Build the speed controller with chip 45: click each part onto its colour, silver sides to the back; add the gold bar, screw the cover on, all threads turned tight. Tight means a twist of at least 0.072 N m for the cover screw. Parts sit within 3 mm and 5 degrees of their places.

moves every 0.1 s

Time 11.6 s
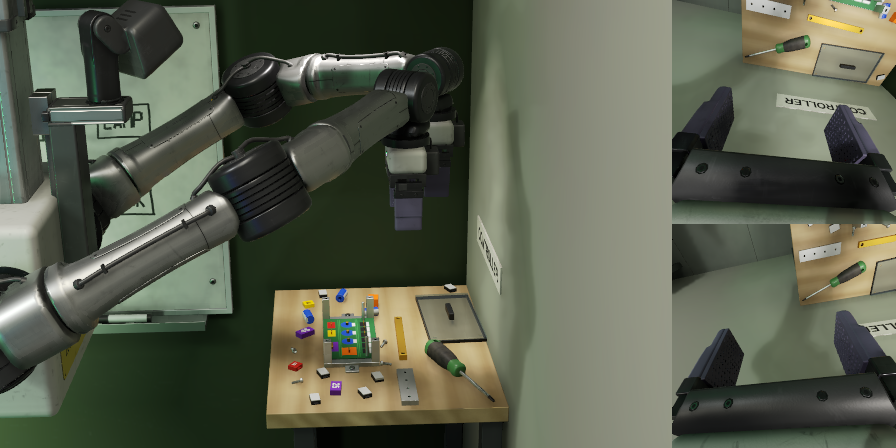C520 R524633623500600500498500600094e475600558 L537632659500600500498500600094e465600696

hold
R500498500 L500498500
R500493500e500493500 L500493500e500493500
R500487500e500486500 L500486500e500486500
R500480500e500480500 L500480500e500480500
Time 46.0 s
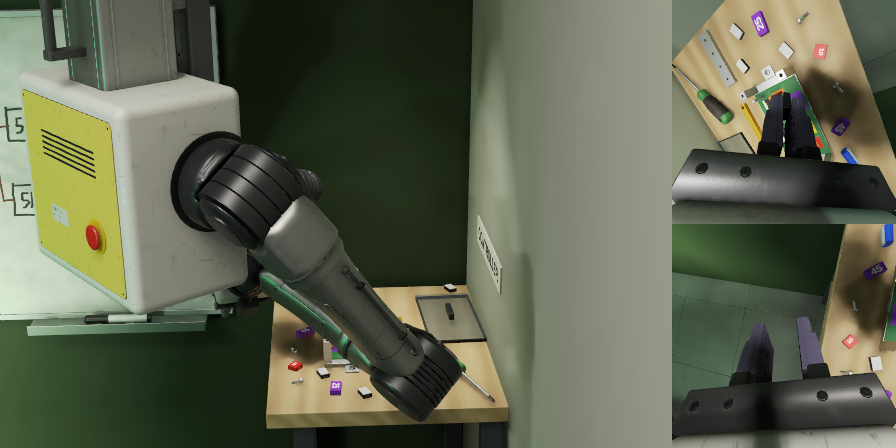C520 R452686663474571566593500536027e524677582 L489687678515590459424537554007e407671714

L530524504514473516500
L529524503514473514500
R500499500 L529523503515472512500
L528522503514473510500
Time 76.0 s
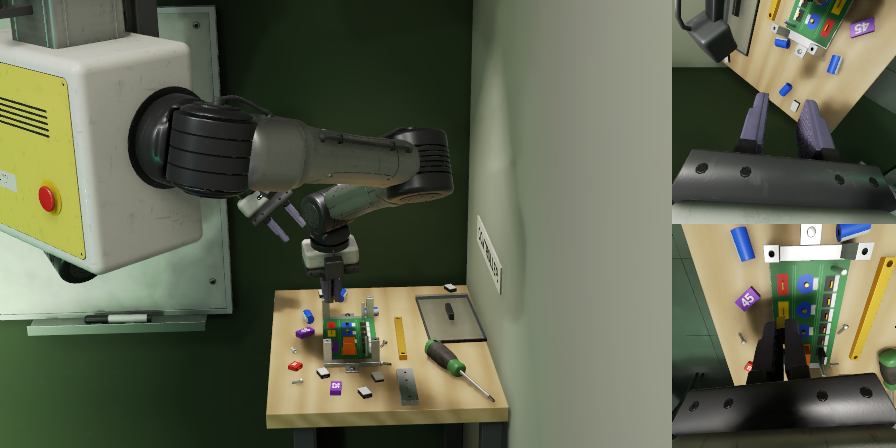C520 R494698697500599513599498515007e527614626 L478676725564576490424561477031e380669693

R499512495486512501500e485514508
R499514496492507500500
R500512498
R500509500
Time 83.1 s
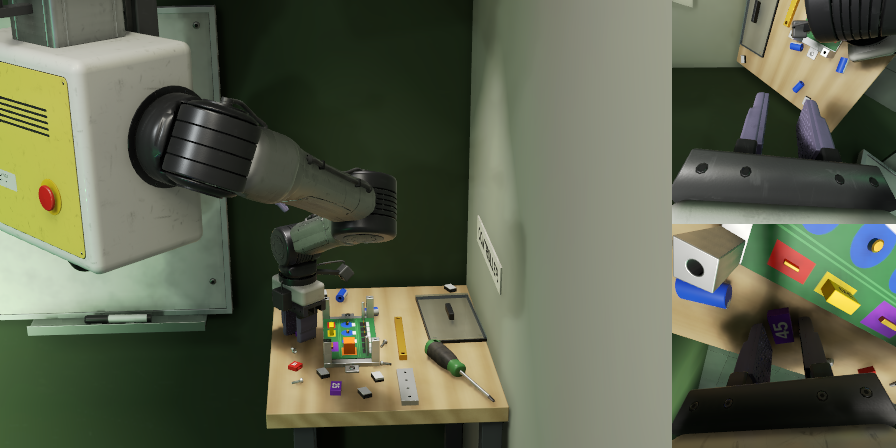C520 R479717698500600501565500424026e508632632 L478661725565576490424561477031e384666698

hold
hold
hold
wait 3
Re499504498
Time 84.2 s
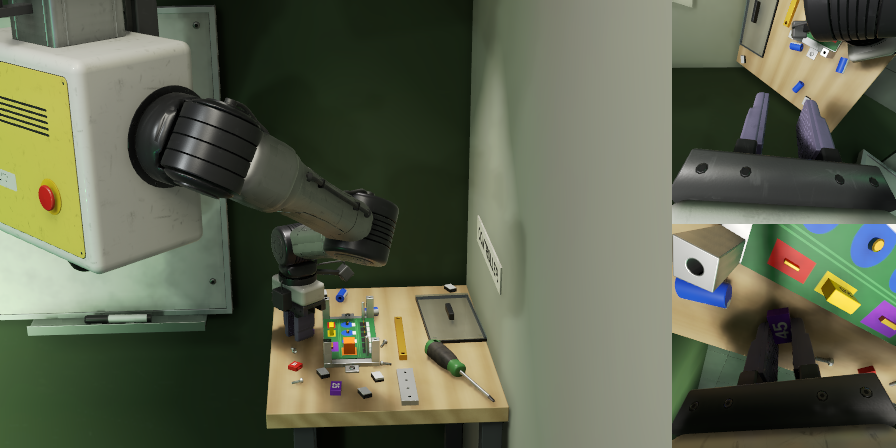C520 R479717698500600500565500424017e507639628 L478661725565576490424561477031e384666698

Re490524487
Re488523487
Re487522488
Re485521489
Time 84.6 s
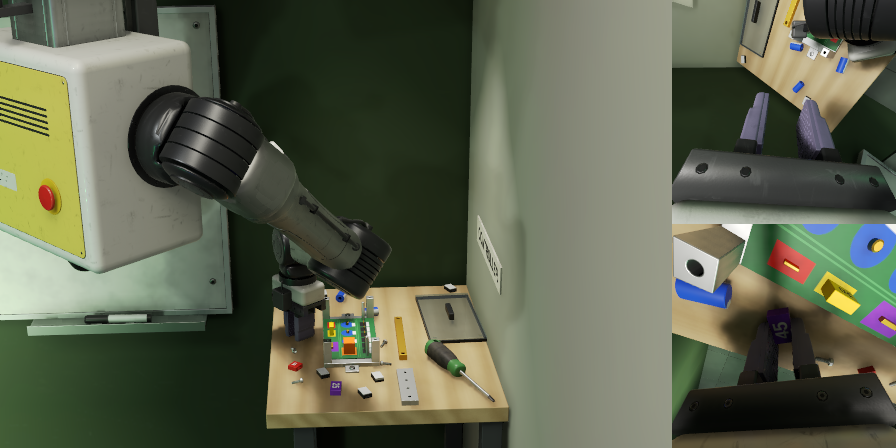C520 R479717698500600500565500424017e503648623 L478661725565576490424561477031e384666698

Re483520490
Re484517492
hold
hold
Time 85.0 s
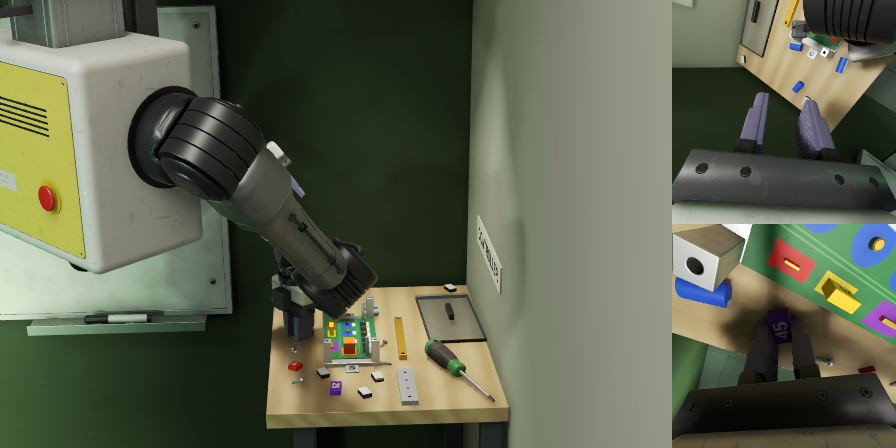C520 R479717698500600501565500424017e497655620 L478661725564576490424561477031e384666698

hold
R500498500
R500494500
R501488500500501500500
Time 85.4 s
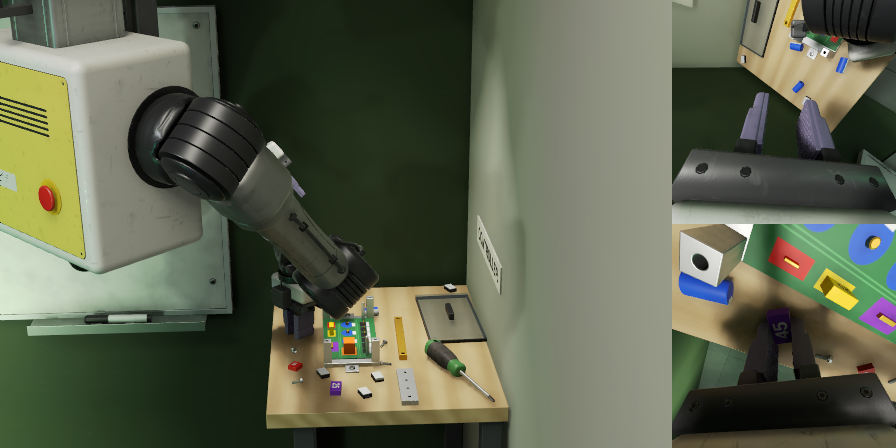C520 R479716698500600501565500424017e497655619 L478661725565576490424561477031e384666698

R501483499500504500500
R502483498500511500500
R504486496500518500500
R506492495499526500500
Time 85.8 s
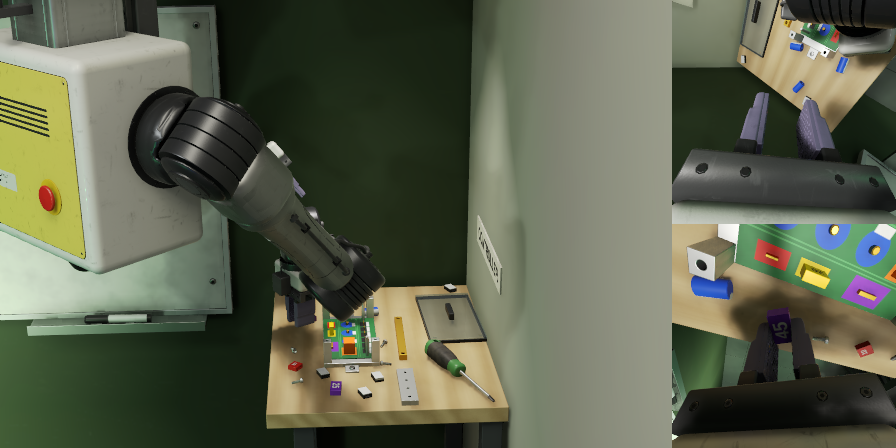C520 R480709697500600501549501413017e500655618 L478661725565576490424561477031e384666698

R508496494499533500500
R509499494500536500500
R509499493500536500500
R509499493500536500500
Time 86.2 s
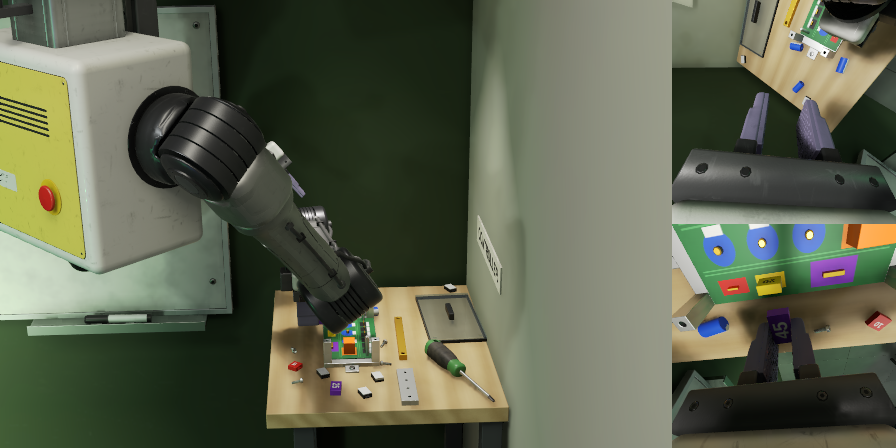C520 R484708694500600500501500400017e499658614 L478661725565576490424561477031e384666698

R509499494500536500500
R509499494500536500500
R508498494500535500500
R508498494500536500500
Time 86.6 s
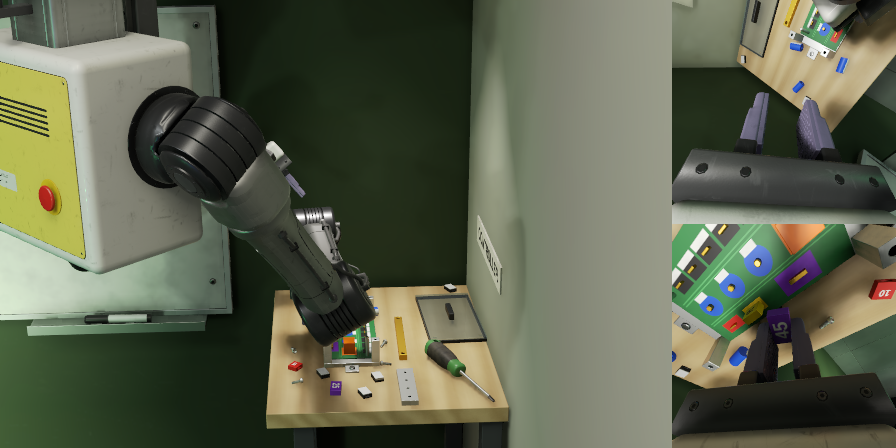C520 R487708691500600500451500413017e496662610 L478661725565576490424561477031e384666698

R508499494500536500500e488510491
R508499493500536500500
R508499493500536500500
R509499493500536500500
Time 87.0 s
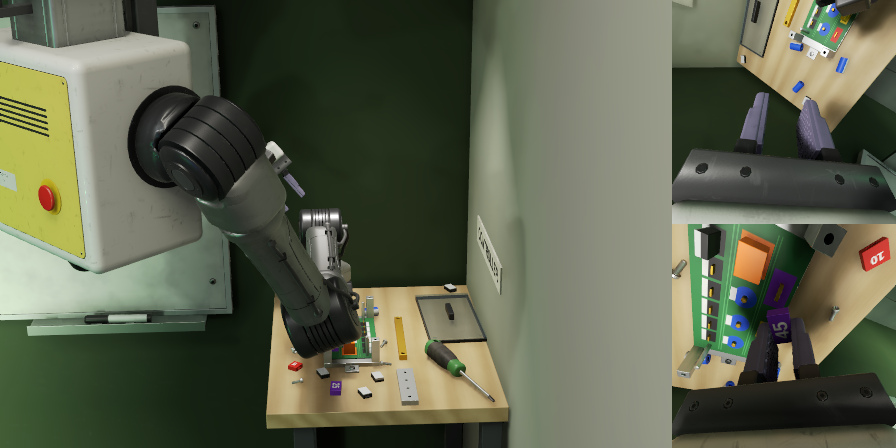C520 R491707689500600501414500449017e492666607 L478661725565576490424561477031e384666698

R509499494500535500500
R508500494500533500500
R506502495500529500500
R505507497500520500500
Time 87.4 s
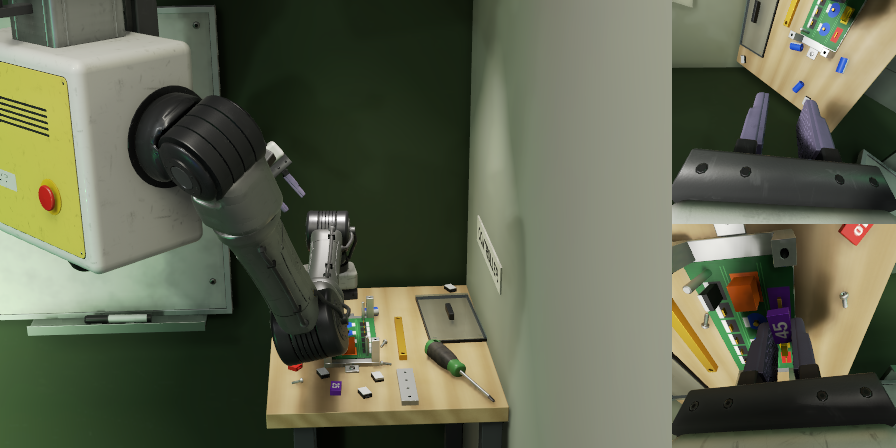C520 R494708686500600501400500491017e487668605 L478661725565576490424561477031e384666698

R503512498500511500500
R501512499
R500509500
hold
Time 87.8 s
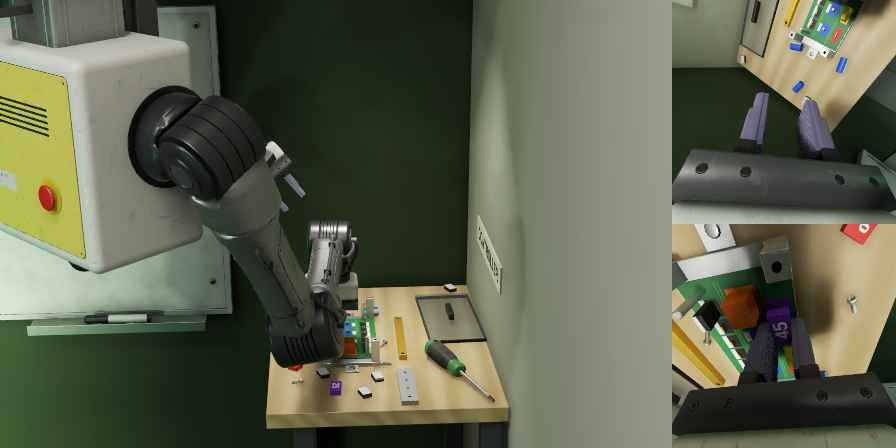C520 R494712686500600501400500497017e486669604 L478661725565576490424561477031e384666698

hold
R500500500
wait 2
R500501500
R500502500
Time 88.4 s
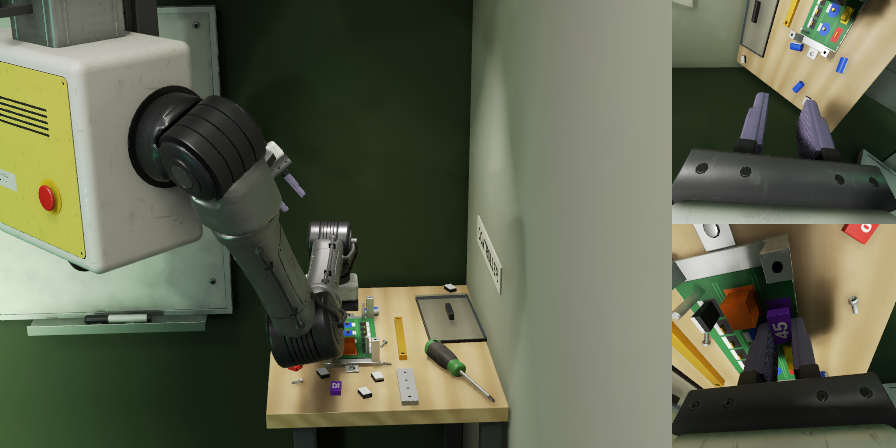C520 R494712686500600501400500497017e486669604 L478661725565576490424561477031e384666698

R500504499
R499506499
R500509499
R500510500
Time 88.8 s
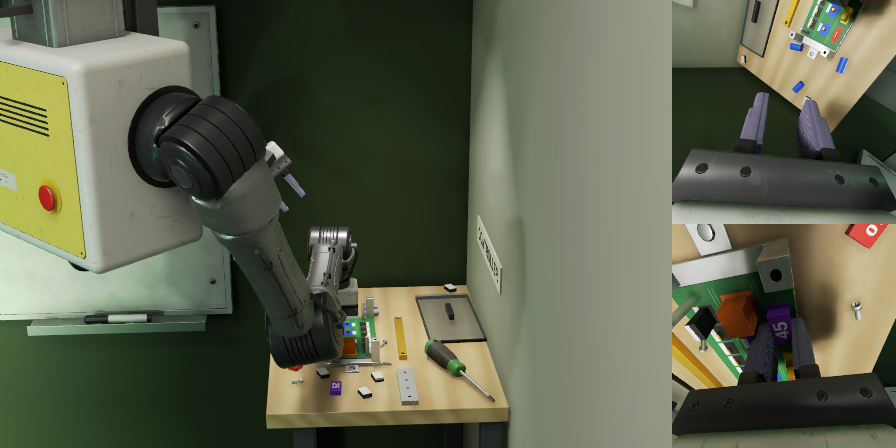C520 R494714686500600500400500497017e486669604 L478661725565576490424561477031e384666698

R500510500
R500514499500500500500
R500515499
R500516499
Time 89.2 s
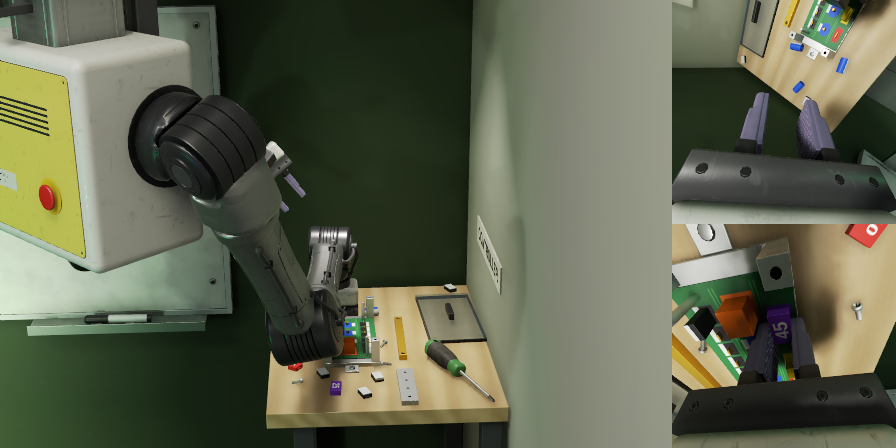C520 R494715686500600499400500497017e485669605 L478661725565576490424561477031e384665698

R500512500
R500508500
R500503500
R500500500
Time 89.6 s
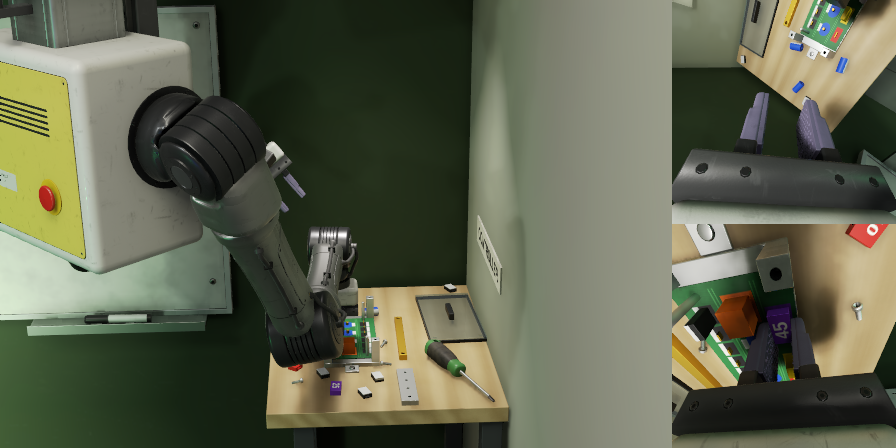C520 R494715686500600500400500497017e486669605 L478661725565576490424561477031e384666698

R500499500
hold
R500499500500500500500
hold
R500499500500500500510
R500499500500500500508
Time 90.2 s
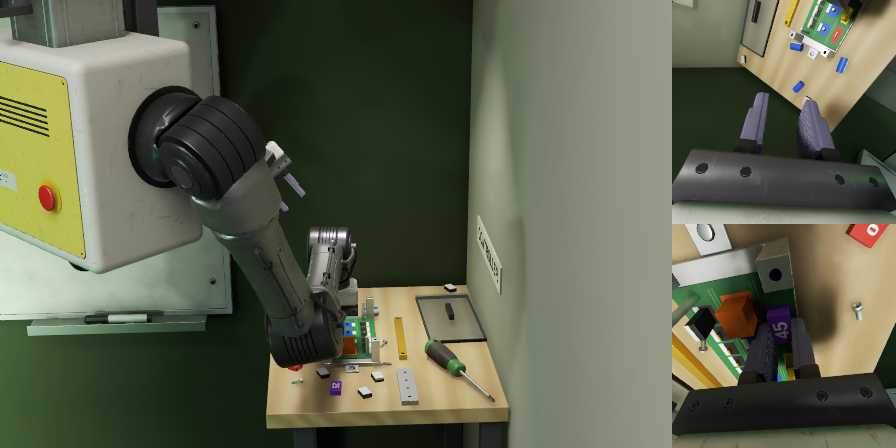C520 R494715686501600500400501497018e486669604 L478661725565576490424561477031e384666698

hold
hold
L500502500500500501503
R500498500 L501510499501500504500
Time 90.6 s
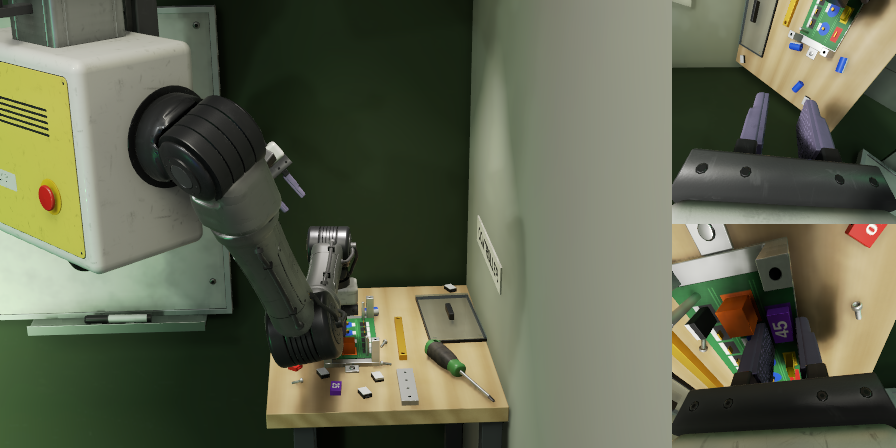C520 R494714686500600500400500497025e486669604 L478662725564576490424561478031e384666698

R500494500 L502521498502500509500
R502487500501500500500 L504538496502500516500
R505480501504500501500 L505551495503500522500
R513476504511500502500 L506559494503500525500
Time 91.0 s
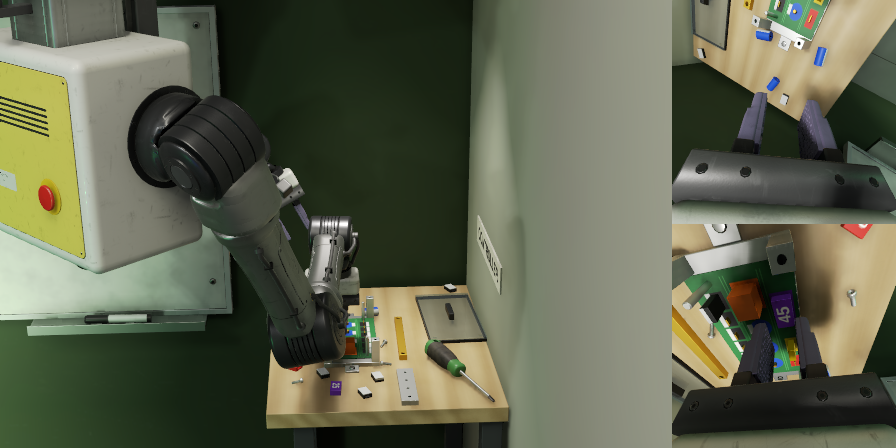C520 R495708686500600504400500497025e487669604 L479679724543590494411541480034e387665698

R522474508517500504500 L505561493503500526500
R531474511524500505500 L505560493503500526500
R537474513529500506500 L505555494504500525500
R539475513531500507500 L504542496503500519500
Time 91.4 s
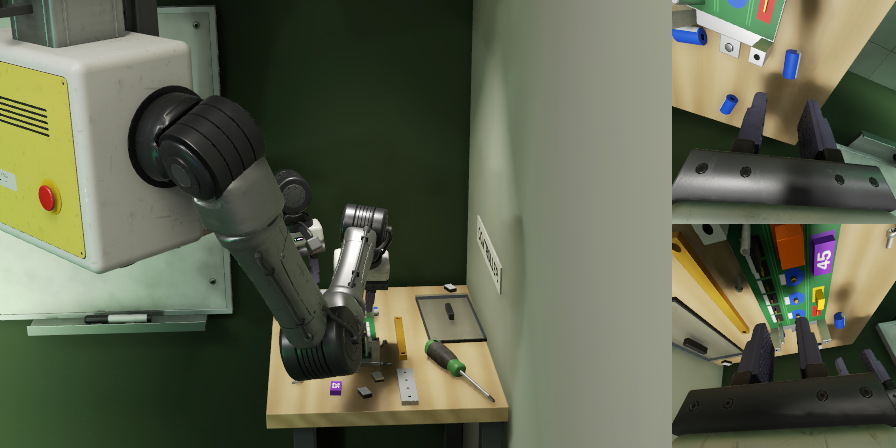C520 R509697691493592539400494496025e492671596 L481703721508600499402508481034e398664697

R536476513529500506500 L502528497502500513500
R526482510523500505500 L500514499501500507500
R517488507515500503500
R508494503508500501500
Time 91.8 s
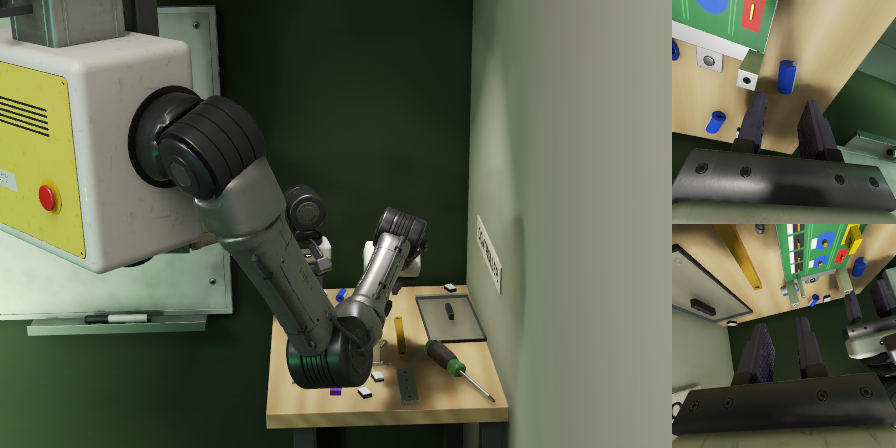C520 R519690694489576563401491493025e495672590 L482708721500600500402500481034e404663696

hold
R500500500
hold
hold
L500504500500499500500
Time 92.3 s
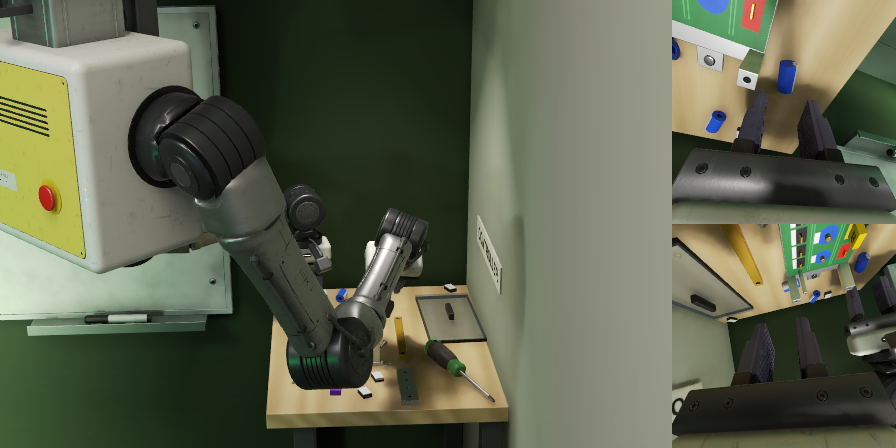C520 R519690694489576565401491493025e495672590 L482708721500600500402500481034e404663696

L500509501500498500500
L500514501500497499500
L500516500500496499500
L499516500
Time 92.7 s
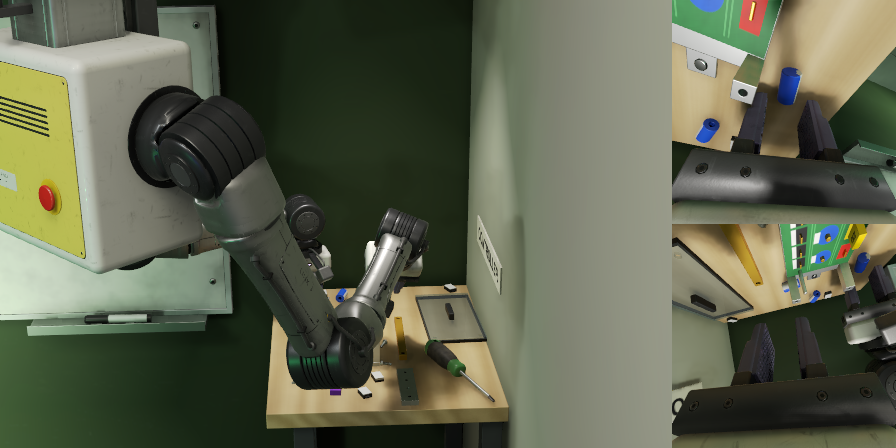C520 R519690694489576564401491493025e495672590 L482714721500600500403500476034e404664694

L499514500
L500510500
L500506500
hold
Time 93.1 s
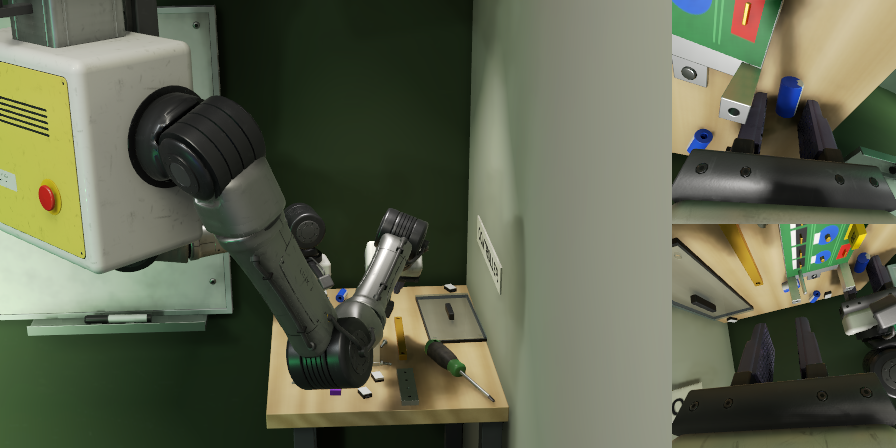C520 R519690694489576564401491493025e495672590 L481717721500600500403500476034e405664693

hold
L500500500500499500477
hold
L500500499500500500500
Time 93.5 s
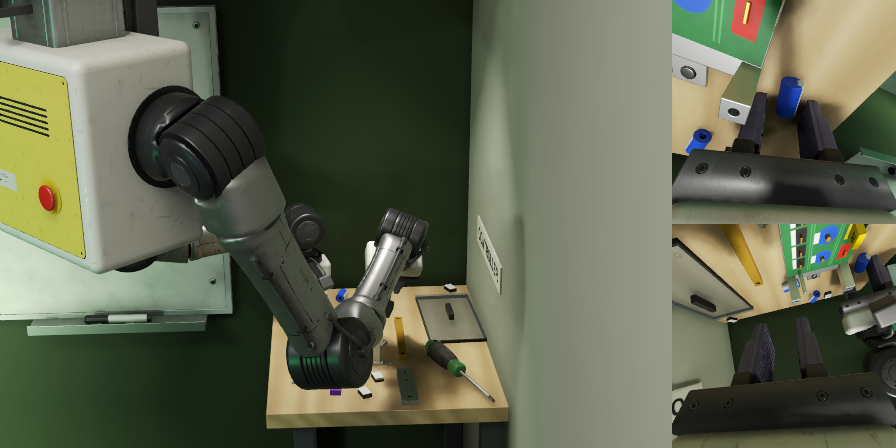C520 R519690694489576564401491493025e495672590 L481717721500600500403500476033e405664693

hold
L500500500
hold
hold
hold
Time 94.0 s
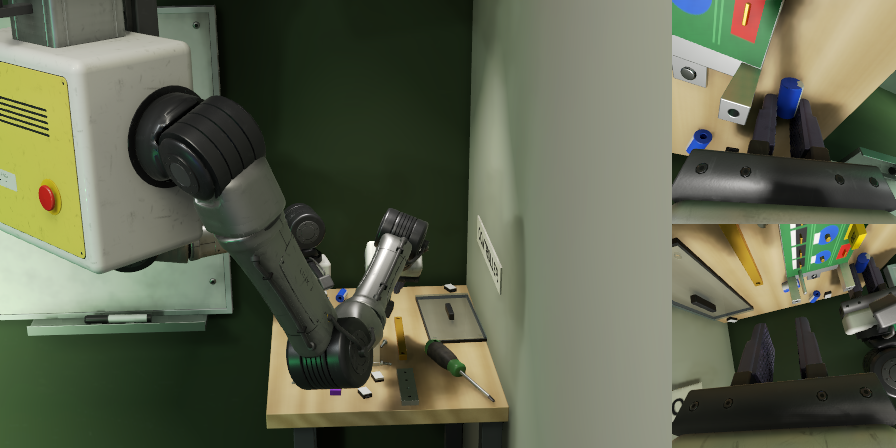C520 R519690694489576564401491493025e495672590 L481717721500600500403500476017e405664693

L500498500
R499500499500500500505 L500495500
R493499496500496499500 L500489500
R486498491501490497500 L500484497500499499500
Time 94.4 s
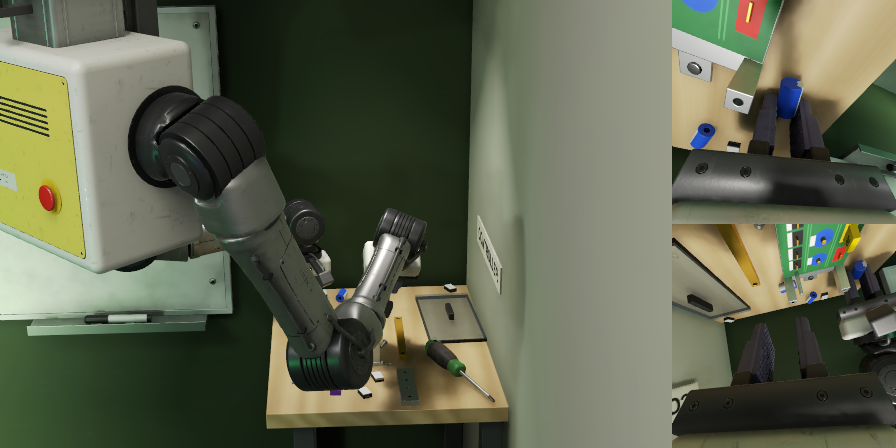C520 R517690693487576564401492490025e495672589 L481714721501600500403501476017e404664693

R474497484502481493500 L498481489499495494500
R464496477504474490500 L496482479497491489500e476513491
R456495472505470489500 L493485467495487483500
R454495471506469489500 L492487458493483478500
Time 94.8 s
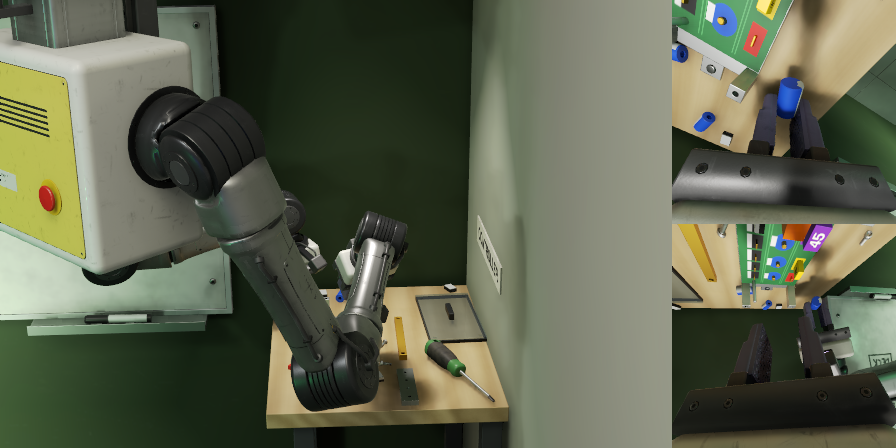C520 R502688684475575561411507455030e497673579 L479707711519598496409516462017e395669689

R455494471508468490500e505502473 L492488453491481475500
R455495470509468490500e504501475 L492488452489481475500
R456494472510469491500 L491487452487482475500
R459495474510471492500 L491487453485482475500
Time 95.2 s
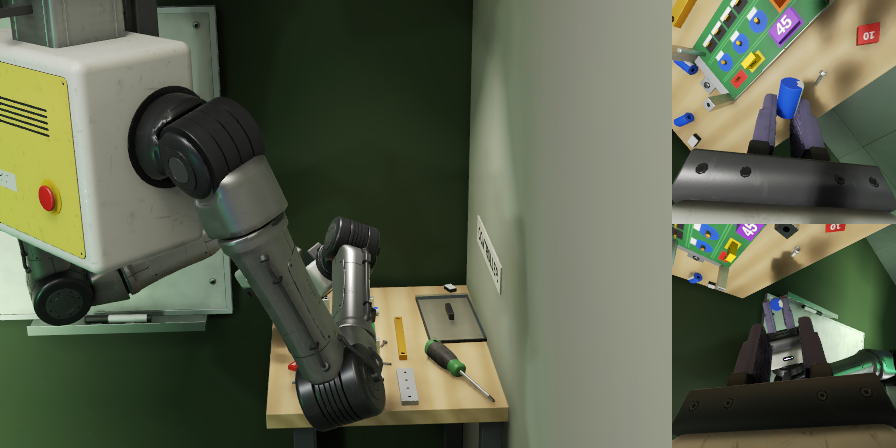C520 R483685672459572556442526423030e499674569 L475702691553584490432536436017e378679670

R469496480508478494500 L491487455484484476500
R479497487506486496500 L492487458485486478500
R490498494503493498500 L494490468488489483500
L496494479492493489500
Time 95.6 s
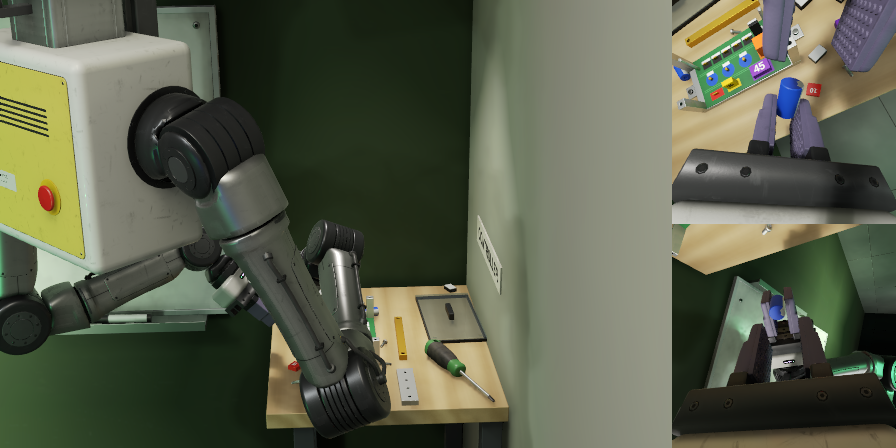C520 R475685667453571553458535416030e500673564 L472697676576564487456536418017e366681647

L499497490496497494500
R501500501
hold
hold
R498503502 L500500500
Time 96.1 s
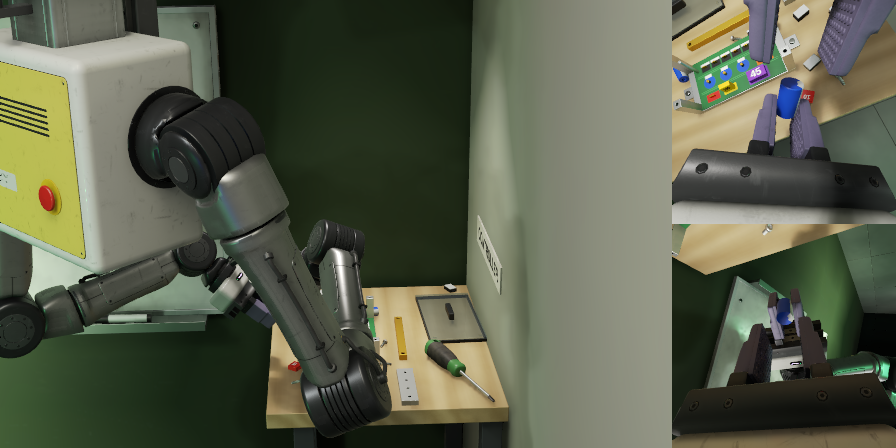C520 R476684668453571553458535416030e501673564 L471697675578561487458536416017e364681643

R495506504500500501500
R493509505
R492510506
R493509506
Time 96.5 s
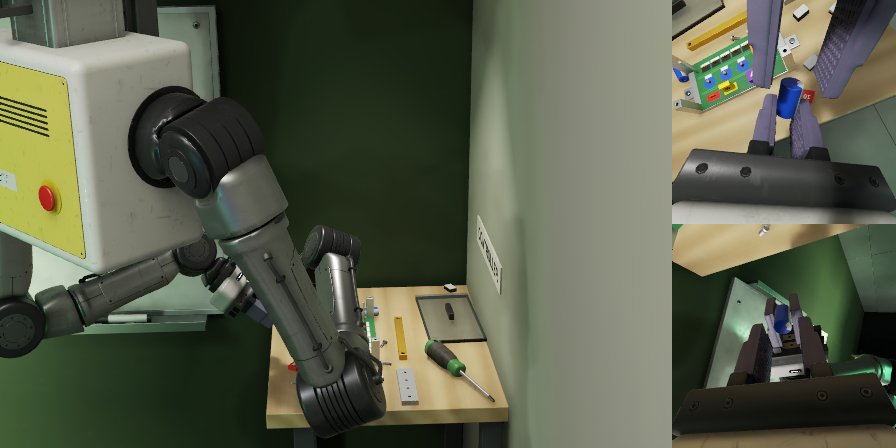C520 R473688670453571553458534416030e499674566 L471697675578561487458536417017e364681643

R495507506
R497505504
R498503503
R498502501
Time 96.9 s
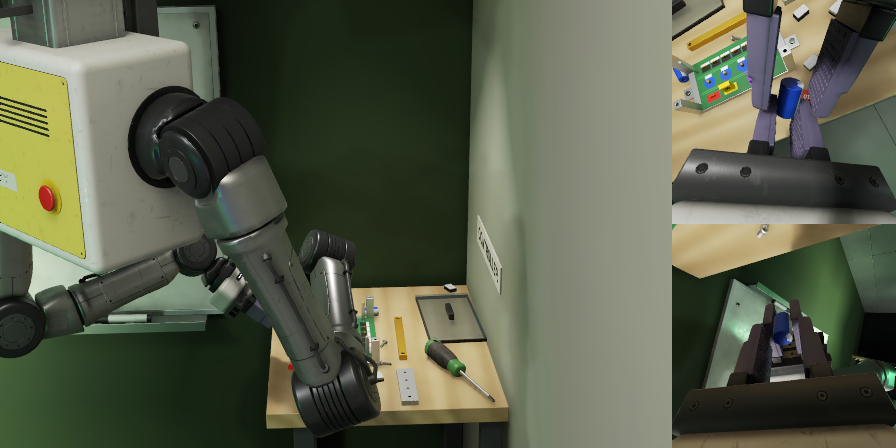C520 R472690671453571553458534416030e497675567 L471697675578561487458536417017e364681643

hold
hold
R500499500500500501470
hold
